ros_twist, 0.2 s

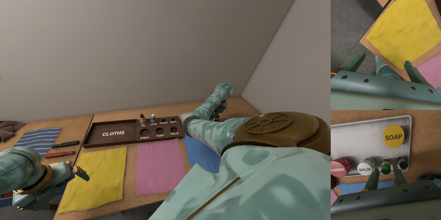R 277 -633 63, 0 1 -100, -42 -91 0, 39. L 416 132 135, 0 0 -100, -1 -100 0, 110. Base. Head -43 43. Camera 119 -57 601, 54 -50 -68, -68 -73 0

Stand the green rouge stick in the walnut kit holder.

right_twist: {linear: {x: 0.000, y: -0.001, z: -0.057}, angular: {x: 0.01, y: 0.01, z: 0.01}}
right_gripper: {position: 0.039}
left_twist: {linear: {x: 0.000, y: 0.000, z: 0.000}, angular: {x: 0.00, y: 0.00, z: 0.00}}
left_gripper: {position: 0.110}
cmd_vel: {linear: {x: 0.000, y: 0.000}, angular: {z: 0.00}}
head: {pan: 0.00, tilt: 0.00}
